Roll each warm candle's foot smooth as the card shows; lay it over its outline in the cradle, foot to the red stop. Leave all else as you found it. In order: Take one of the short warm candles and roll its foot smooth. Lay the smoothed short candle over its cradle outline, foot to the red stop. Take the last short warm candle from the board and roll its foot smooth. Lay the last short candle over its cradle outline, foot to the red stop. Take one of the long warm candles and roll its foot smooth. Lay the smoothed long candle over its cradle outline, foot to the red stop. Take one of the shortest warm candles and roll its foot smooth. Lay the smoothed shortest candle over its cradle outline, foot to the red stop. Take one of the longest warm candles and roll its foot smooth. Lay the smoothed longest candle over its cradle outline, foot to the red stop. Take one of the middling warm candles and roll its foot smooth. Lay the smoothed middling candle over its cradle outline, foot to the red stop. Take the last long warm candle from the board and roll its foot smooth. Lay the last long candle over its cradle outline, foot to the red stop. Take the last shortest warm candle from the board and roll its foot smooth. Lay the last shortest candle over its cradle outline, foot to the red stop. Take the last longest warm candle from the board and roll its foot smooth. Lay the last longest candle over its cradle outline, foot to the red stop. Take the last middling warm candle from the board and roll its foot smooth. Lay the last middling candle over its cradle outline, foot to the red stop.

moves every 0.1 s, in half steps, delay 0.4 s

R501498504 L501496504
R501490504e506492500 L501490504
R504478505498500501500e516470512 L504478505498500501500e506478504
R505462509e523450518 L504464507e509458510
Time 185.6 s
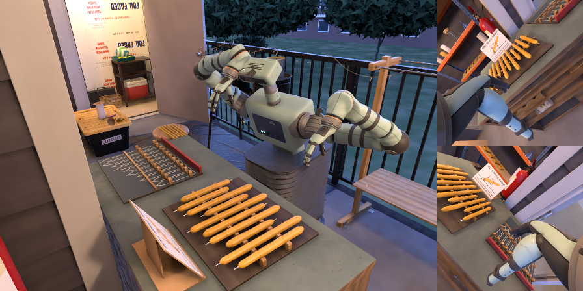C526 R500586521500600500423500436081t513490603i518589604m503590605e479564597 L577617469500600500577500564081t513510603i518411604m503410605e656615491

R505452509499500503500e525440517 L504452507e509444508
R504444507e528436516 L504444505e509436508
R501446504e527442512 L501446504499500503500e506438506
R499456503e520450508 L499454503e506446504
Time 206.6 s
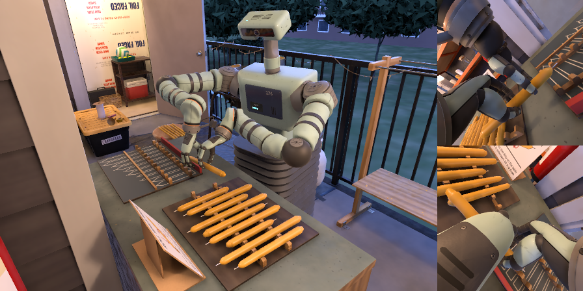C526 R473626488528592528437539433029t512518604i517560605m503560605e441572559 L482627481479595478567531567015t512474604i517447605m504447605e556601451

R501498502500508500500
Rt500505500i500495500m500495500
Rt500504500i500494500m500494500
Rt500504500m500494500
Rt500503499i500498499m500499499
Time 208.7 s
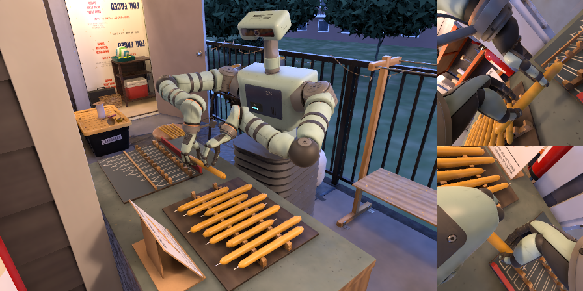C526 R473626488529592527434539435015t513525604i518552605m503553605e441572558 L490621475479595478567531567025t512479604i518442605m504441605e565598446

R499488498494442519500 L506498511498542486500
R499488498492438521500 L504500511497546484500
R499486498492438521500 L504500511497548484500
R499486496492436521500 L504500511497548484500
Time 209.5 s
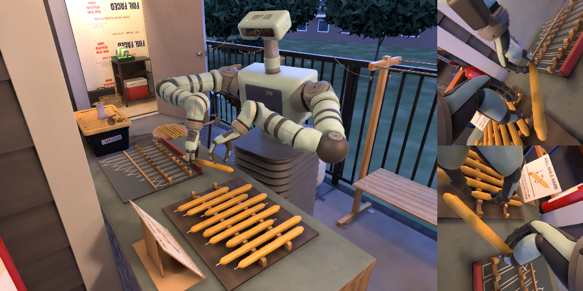C526 R471623486486596525485523404015t513525604i518552605m503553605e440576561 L496619475487598484597516520028t513481604i518440605m504440605e581592440

R503502495494444519500 L490520560496546482500
R503502495493446517500e499532511 L488524567498546482500
R505504496495448516500 L487526569499546484500
R505508496496460514500 L488526567498544486500
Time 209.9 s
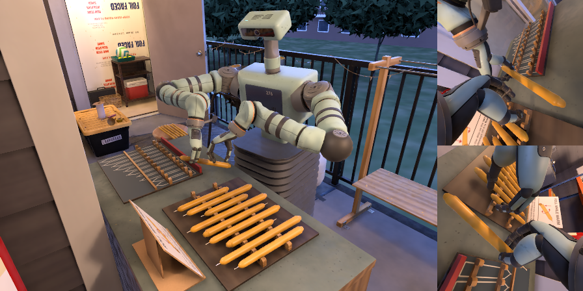C526 R471623485466593511522519404015t513525604i518552605m503553605e439581564 L495621480494599486599505489028t513481604i518440605m504440605e578591441

R505512496497474509500 L491526562498542486500
R507516496497486505500 L494526546498532488500
R507518496 L497524528499520492500
R505514496t501519493i499488496m501494498 L500516513501510497500
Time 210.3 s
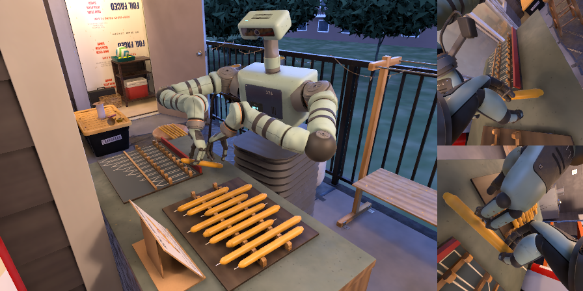C526 R471624483454588491555520419015t513525604i518552605m503553605e438587566 L493628495502599485589491455028t513481604i518440605m504440605e566593444

R506510498 L501510504
L503504501500500500500
hold
hold
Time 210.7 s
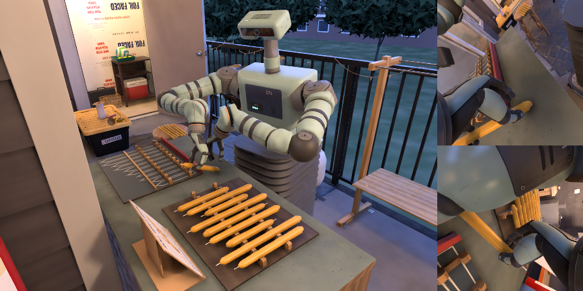C526 R472628481452587485562521424015t513525604i518552605m503553605e439590565 L491634503506598483576484437028t513481604i518440605m504440605e560596448

L501504497t500498500i500502500m500503500
L501512496499500503500t500492500i500508500m500508500
L501512496t500497500i500503500m500502500
L501508497498502501500t500492498i500505499m500502499
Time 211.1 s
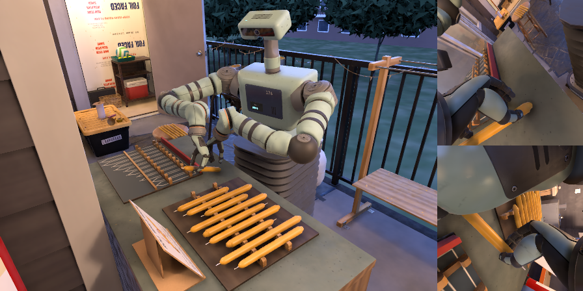C526 R472629481452587485562521424015t512526604i517553605m504553605e439590565 L491635504506598483576484437028t513481604i518440605m504440605e560596448

L502504499t500498500i500504500m500504500
Lt500498500
Lt500499501i500504500
Lt500498501i500503500m499503500
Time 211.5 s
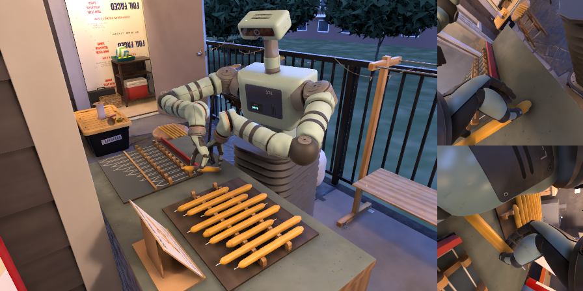C526 R472629481452587485562521424015t512526604i517553605m504553605e439590565 L491638502505598482576484436018t513475604i518445605m504444605e561598448

Lt500497500
R503498501503502503500 L502498499503502503500t500494498i500505499m500503499
R505498496516512518500 L508500493518510517500t500498500i500501500m500501500
R508498493531522532500 L517504486533520531500t500492498i499505498m500503499
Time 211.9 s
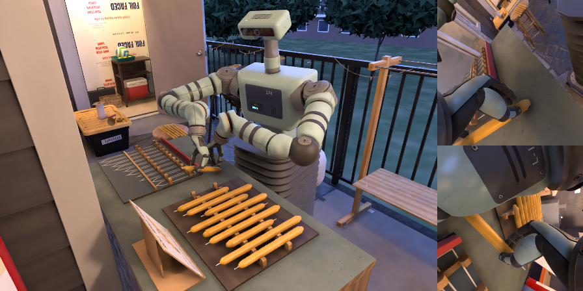C526 R472629481452587485562521424015t512526604i517553605m504553605e439590565 L491638502505598482575484436011t513473604i518450605m504449605e561599448

R513498489535524537500 L519510479535524537500t500502501i500498500m500499500
R511498490526518529500 L511512482526518529500t500502501m500499500
R499492504488492489500 L494508500488490489500t499504501
R483488520445464448500 L475502521447462448500t499503501m500502500e367412503
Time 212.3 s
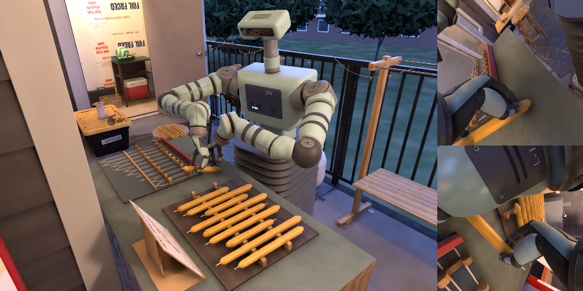C526 R472630481444583496554533423015t512526604i517553605m504553605e443585556 L491638502496600491572497431004t513469604i518453605m503451605e571606447

R471492533427452429500 L462504533428452429500i500499501m500504500
R473496528435456435500 L467506528435456437500m500504499
R496496506486492490500 L495498504486492490500t499497499
R518496484540530546500 L525490479545530547500t499494499m500500499
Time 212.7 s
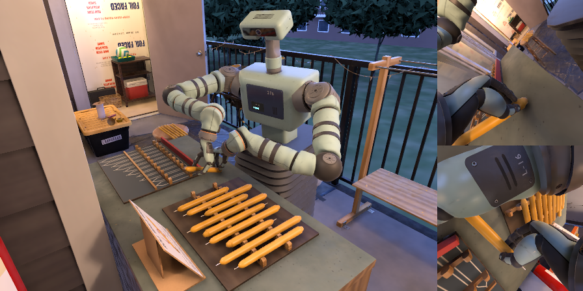C526 R474629479441581500552537423015t512526604i517553605m504554605e441588562 L493640500493600495571502430008t513470604i518452605m503448606e565603448

R536496467566546569500 L545492462569546570500m500499500
R529496474564544568500 L539498464564544568500t499495499e670624491
R504492501514510518500 L506500494514510518500t499496499e539534504
R482488523457472459500 L476502523458472461500m501503500e394430505
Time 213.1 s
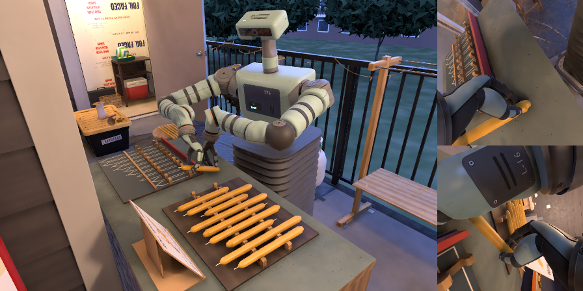C526 R470630482458588479565513425015t512526604i517553605m504553605e438592568 L489640503512597477577477441010t513473605i518451606m503451605e558597449

R466494536431454430500 L458504539433454429500e319376531
R468498531432454432500e469616657 L462506531434452431500t499496499
R496496506480488483500e496534539 L495500504481488485500m500503499
R520494483539528542500 L527492479539528544500t499493498m500501499
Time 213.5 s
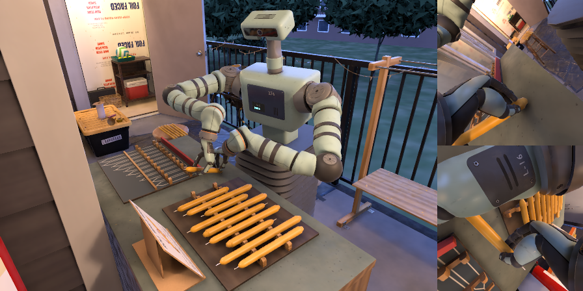C526 R474629479445583493556530423015t512526604i517553605m504553605e441587561 L493640500497599488574494432009t513471605i518451606m503449606e566604448

R538496467566544567500 L545492462568546568500t499493498
R531498471566546569500 L540498462568546568500t499494498m499502499
R506492498521516525500 L510500491523514524500
R484488522464478467500 L477500520464474467500
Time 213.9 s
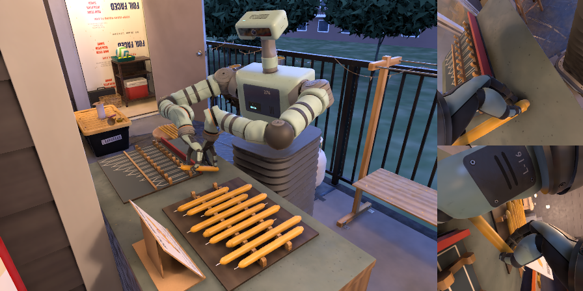C526 R469630483466589470570503428015t512526604i517553605m504553605e438593569 L488641504520593470578466447009t513472605i518451606m504451606e557597449

R467494536435456435500 L458504539437456434500m500506498
R468498531428452429500 L461508534430452428500
R490496509468480473500 L490502508470480472500t500495499e430456531
R515494487528520533500 L522492482532520534500t500493499m501501500
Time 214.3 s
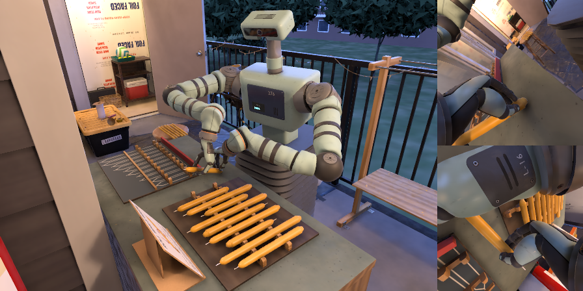C526 R475629478439579503549541423015t512526604i517553605m504553605e442586560 L494640499489599497570505429007t512469604i518451606m503448606e567604447

R534496470563542564500 L543494465568544566500t500493498m501499500
R534498470570548572500 L542500461572548573500
R511494494533524536500 L516502484531522536500
R487488519474484477500 L485502513474482477500
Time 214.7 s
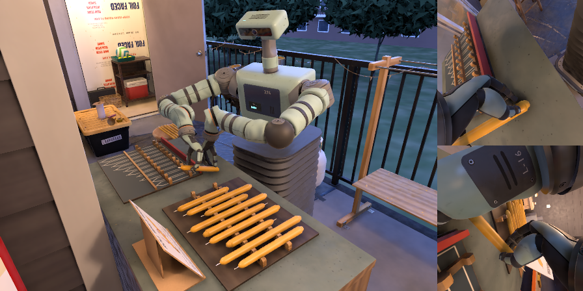C526 R469630483468589468571500429015t512526604i517553605m504553605e437594571 L487641504523592468578463449008t512472605i518451606m503453605e555595450

R471492533440458438500t503518494m500492497e435606651 L464504537442458437500t500499500m500505499
R469498533428450427500 L457508537430450426500t500498500m500506499
R485498513458474461500 L482504514460472460500
R510496491517514520500 L515494487518512524500m499501500
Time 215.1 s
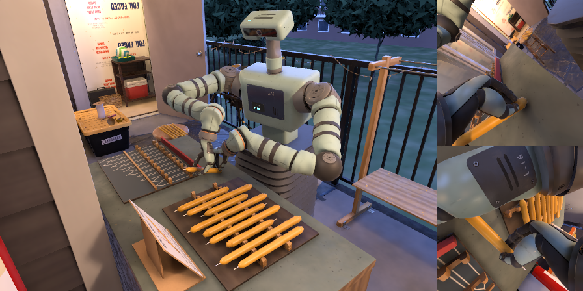C526 R474629479441581499552537423015t512526604i517553605m504553605e442584558 L493640499493599493571500430007t512468604i518451606m504448606e569605447

R533496472559540559500 L538492469562540562500m499499500e665626444
R536500467570548572500 L544498461572550573500t500494498m500499500
R517496486543530547500 L524502476543530547500
R492488513486492490500 L492502507486490490500
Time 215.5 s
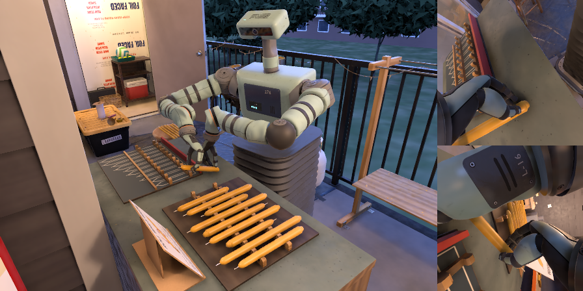C526 R469630483470589466571497430015t513525604i517553605m504553605e437596573 L487641504525591467578461451008t513472605i518451606m504453605e553592451

R474492531444462443500 L467502534446462444500t499499500
R467498534428452427500 L458506539430450428500m500505498
R478496518449466452500 L475506521450464451500
R506496494505506509500 L508496493508504510500m500501500
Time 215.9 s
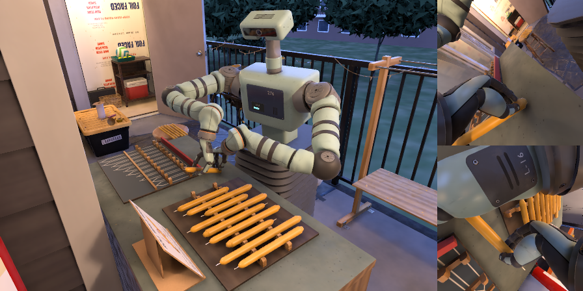C526 R475629478436576507546546424015t512525604i517552605m504553605e443584556 L494640498485599501568511427006t513467604i518451606m504447606e571606447

R530498476553536554500 L535492472556538555500m500499501
R536498467570546572500 L546496460572548571500e690642464
R522496482552538557500 L529500472554536556500t499496499e640606497
R497490509498502501500 L497502503498498501500e499502503
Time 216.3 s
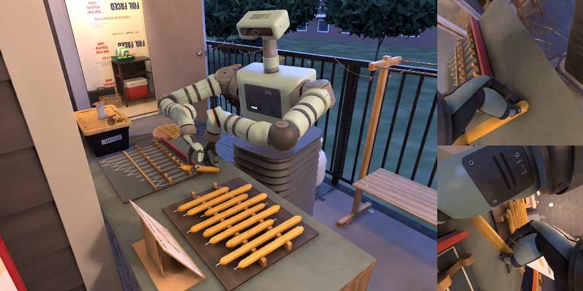C526 R469630483472589464572495431015t513525604i517552605m503552605e437596575 L487641504526590465578459452008t513472605i518451606m504452604e551591452

R478490528450466449500 L471502528450466451500t499499500m500504499e373414510
R467498536431452430500 L458506539433452429500
R474498523439460442500 L468506525443458441500m500504498
R499496498492498496500 L501498497495496497500m500501499
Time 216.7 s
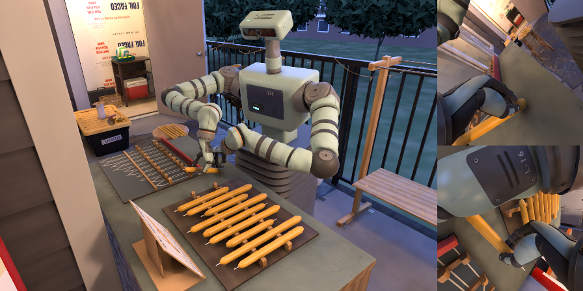C526 R475629478435575509544547424015t512525604i517552605m504553605e444582555 L494640498484599503567513427006t513467604i518451606m504447606e573607447

R525498479547532548500 L530492476548532550500
R538498467569546570500 L546496462571546570500t499493498m500499501
R526498477561542564500 L536500467563542564500t499495498
R501492504508508512500 L503502495511506513500e530528503
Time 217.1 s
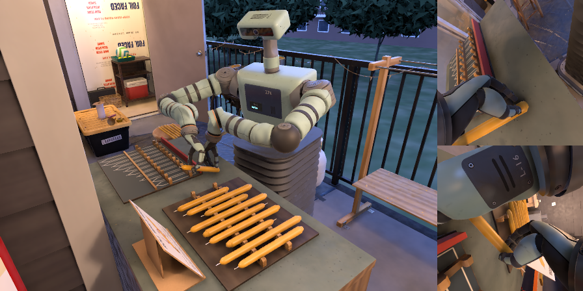C526 R469630483469589466571498430015t513525604i517552605m503552605e437597576 L487641504524592467578462450009t513473605i518451606m504452604e549590452

R481490525457472457500 L474502523457470459500t500499499
R467494536434456431500 L458504539434454433500m500505499
R471498526432456434500e470614655 L464508531436454432500t499498499m500504498
R495498504480488483500 L495500504484488484500
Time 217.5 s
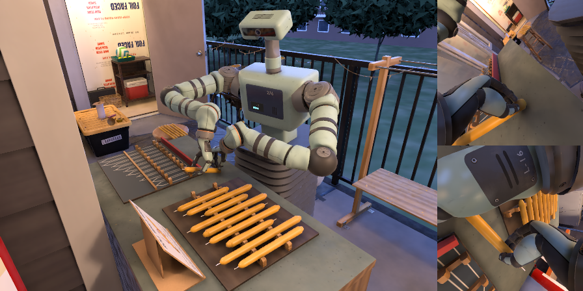C526 R474629478436577506546544423015t512525604i517552605m504553605e445581553 L494640498486599500568509428006t513467604i518451606m504447607e574608446

R520498483539526542500 L527492481541528543500t499494499
R536498467566544569500 L545494464568546568500m500499501
R529498474565546569500 L538498462566544569500e676628485
R508494498521516525500 L510500491523514524500t499497500e559546500
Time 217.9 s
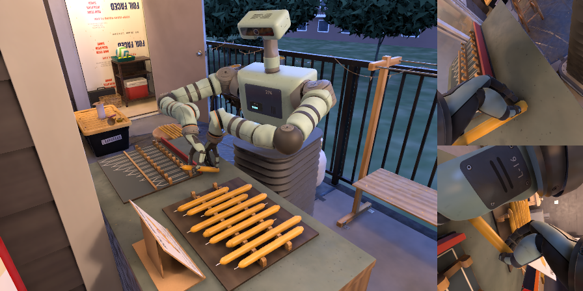C526 R469630483471589464572496431015t513525604i517552605m503552605e437598577 L487641504526591466578460451008t513472604i518451606m504452605e548589453

R488492521468478466500 L482498523468478466500e415442502
R476496529458472455500 L474492536461472456500t500499500m500504499
L485486526481484479500m500504499
L506486504t500499500m500502499
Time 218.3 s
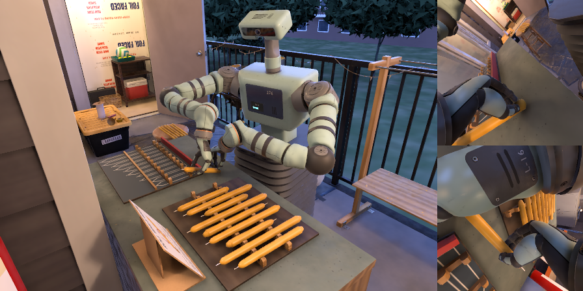C526 R474630478434574510543548424015t512525604i517552605m504553605e446581552 L494641498483599503566514427006t513468604i518451606m503448606e575608446

R518496490502500499500 L515492493t500502500m500500499
Lm500499500
Lt500502500
R494498506
